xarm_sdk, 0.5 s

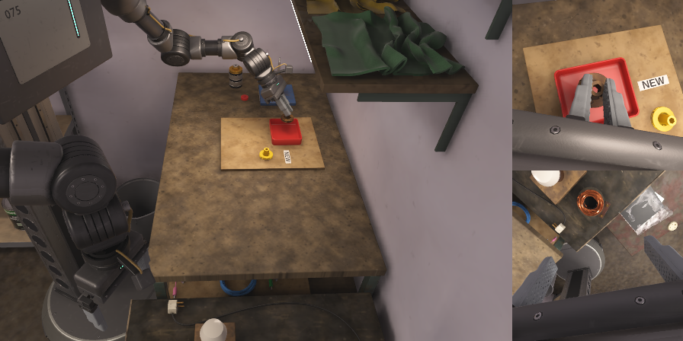R 539 -333 284, 0 0 -100, 0 -100 0, 110. L 513 576 114, 62 4 -79, 6 -100 0, 15. Base. Camera 880 -578 929, -28 68 -68, 91 42 4
right.set_servo_cartesian([538.5, -333.4, 284.4, -180.0, 0.0, 0.1])
right.set_gripper_position(850)
left.set_servo_cartesian([513.3, 575.6, 114.1, -179.9, -38.2, 3.6])
left.set_gripper_position(116)
base.move(0.0, 0.0, 0.0)

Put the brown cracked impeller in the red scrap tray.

right.set_servo_cartesian([538.3, -333.1, 284.6, -180.0, 0.0, 0.1])
left.set_servo_cartesian([519.5, 563.3, 86.5, -180.0, -38.5, 2.4])
left.set_gripper_position(0)
